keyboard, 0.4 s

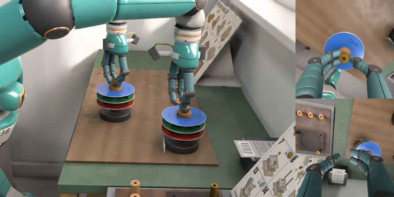R 96 370 783, 0 100 0, -22 0 98, 23, tips 0 -20 146, 12 20 146, -12 19 146. L -77 433 1045, 0 100 0, 61 0 -79, 17, tips 0 17 145, 12 -17 146, -12 -16 146. Base. Camera 567, 2 43 90, 100 -5 0

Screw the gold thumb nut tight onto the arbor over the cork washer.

L> a1 e48 x15
